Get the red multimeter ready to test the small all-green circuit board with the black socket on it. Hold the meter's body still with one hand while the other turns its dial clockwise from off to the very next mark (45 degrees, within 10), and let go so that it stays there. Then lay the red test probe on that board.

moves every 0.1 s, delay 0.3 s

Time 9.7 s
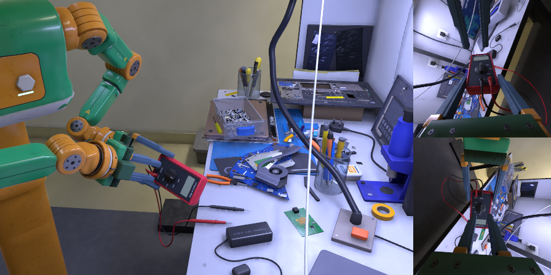C528 R470616420549559564543419540024e403570349 L474626435589532468456580460072e445575484

hold
hold
R502505504
R505509508501499500500
R508513512
R511516514
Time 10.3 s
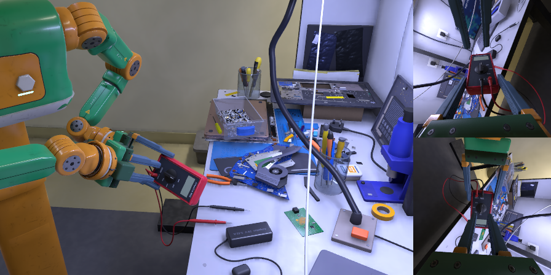C528 R469617420549559564544419540024e402570349 L474626435589532468456580460072e445575484

R510515513
R508512511
R506509508
R504506505
R501504502
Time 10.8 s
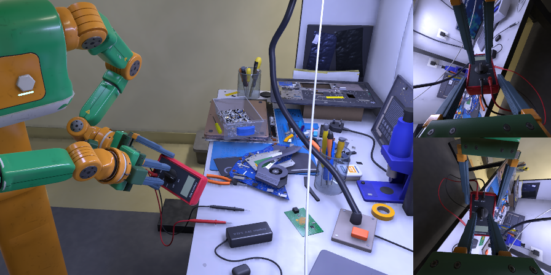C528 R474623426548558566543419540024e407573358 L474626435589532468456580460072e445575484

hold
hold
R499500500500499500476
hold
hold
